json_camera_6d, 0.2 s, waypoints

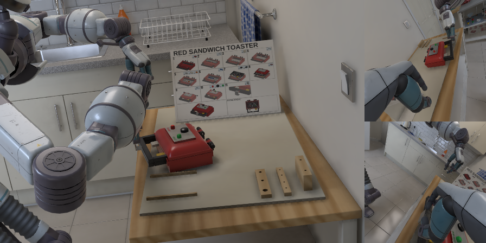R -151 59 1702, 12 91 39, -16 -37 92, 13, tips 25 34 134, 26 79 136, 9 56 78. L -161 -139 2045, 11 93 36, -73 -17 66, 9, tips 22 -37 153, 23 -79 155, 8 -54 93. Base. Camera 754, -11 -93 -35
{"right": {"position": [-0.151, 0.059, 1.702], "rotation": [-0.980, 0.172, -0.102, -0.160, -0.368, 0.916], "gripper": 0.013, "thumb": [0.025, 0.034, 0.134], "index": [0.026, 0.079, 0.136], "middle": [0.009, 0.056, 0.078]}, "left": {"position": [-0.161, -0.139, 2.045], "rotation": [-0.674, 0.335, -0.659, -0.730, -0.166, 0.663], "gripper": 0.009, "thumb": [0.022, -0.037, 0.153], "index": [0.023, -0.079, 0.155], "middle": [0.008, -0.054, 0.093]}, "base": [0.000, 0.000, 0.000]}

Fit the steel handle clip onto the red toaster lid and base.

{"right": {"position": [-0.156, 0.070, 1.724], "rotation": [-0.956, 0.209, -0.207, -0.271, -0.347, 0.898], "gripper": 0.000, "thumb": [0.025, 0.045, 0.130], "index": [0.028, 0.067, 0.131], "middle": [0.009, 0.056, 0.079]}, "left": {"position": [-0.161, -0.139, 2.045], "rotation": [-0.674, 0.335, -0.659, -0.730, -0.165, 0.663], "gripper": 0.010, "thumb": [0.022, -0.036, 0.153], "index": [0.023, -0.079, 0.155], "middle": [0.008, -0.054, 0.093]}, "base": [0.000, 0.000, 0.000]}
